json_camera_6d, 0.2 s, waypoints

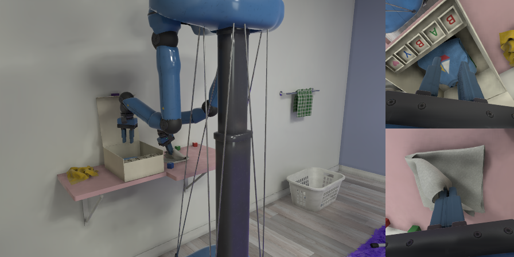R -136 148 1710, 29 87 40, -71 47 -52, 2. L -346 64 1462, -3 96 27, -99 -7 13, 30. Base. Camera 556, -1 -98 -21
{"right": {"position": [-0.136, 0.148, 1.710], "rotation": [0.641, 0.133, -0.756, -0.711, 0.474, -0.520], "gripper": 0.002}, "left": {"position": [-0.346, 0.064, 1.462], "rotation": [-0.144, 0.264, -0.954, -0.989, -0.071, 0.129], "gripper": 0.030}, "base": [0.000, 0.000, 0.000]}

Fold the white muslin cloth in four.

{"right": {"position": [-0.144, 0.159, 1.706], "rotation": [0.641, 0.133, -0.756, -0.711, 0.473, -0.520], "gripper": 0.003}, "left": {"position": [-0.346, 0.064, 1.462], "rotation": [-0.144, 0.264, -0.954, -0.989, -0.071, 0.130], "gripper": 0.030}, "base": [0.000, 0.000, 0.000]}
